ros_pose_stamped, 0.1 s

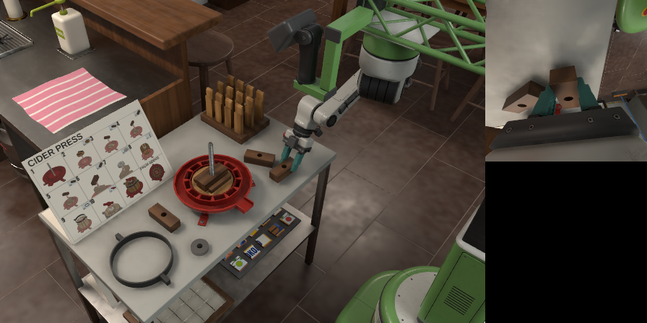R 591 16 32, 2 43 -90, -100 6 0, 42. Base. Camera -80 1005 1172, 49 -54 -69, -74 -67 0
pose: {position: {x: 0.5905, y: 0.0162, z: 0.0325}, orientation: {x: -0.669, y: 0.710, z: 0.153, w: 0.161}}
gripper: {position: 0.0417}
base: {forward: 0.0000, left: 0.0000, turn_left: 0.000}

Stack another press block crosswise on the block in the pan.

pose: {position: {x: 0.5959, y: 0.0268, z: 0.0632}, orientation: {x: -0.691, y: 0.688, z: 0.158, w: 0.156}}
gripper: {position: 0.0318}
